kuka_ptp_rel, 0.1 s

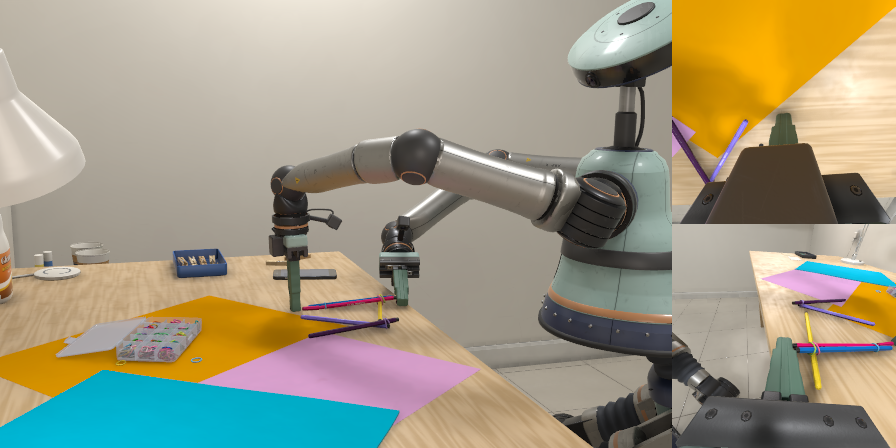R joints 96 -8 -131 59 -155 -57 66, 389 208 15, -45 82 -35, 88 48 -1, 0. L joints -65 145 43 61 127 -76 60, 550 337 12, -3 -3 -100, 74 -68 0, 0. Torso joints 127. Camera -229 1531 417, 49 -85 -17, -87 -50 0

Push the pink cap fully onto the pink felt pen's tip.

L: PTP_REL {A1 0.54, A2 -0.34, A3 -0.18, A4 1.32, A5 -0.21, A6 0.36, A7 0.73}
